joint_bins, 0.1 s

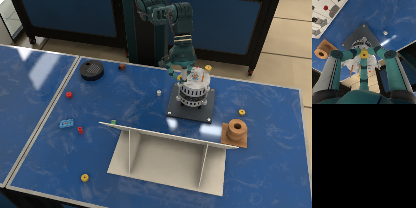R joints -40 24 100 -12 -85 -164, 456 290 197, 0 0 -100, -93 -37 0, 20, tips 0 -18 151, 16 9 151, -15 9 151. Torso joints 776. Base. Camera 1214 387 981, -61 -16 -78, -24 97 -1

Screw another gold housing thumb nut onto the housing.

128 127 127 128 129 128 8 128 128 128 128 128 128 128 128 128 128 128 128 128
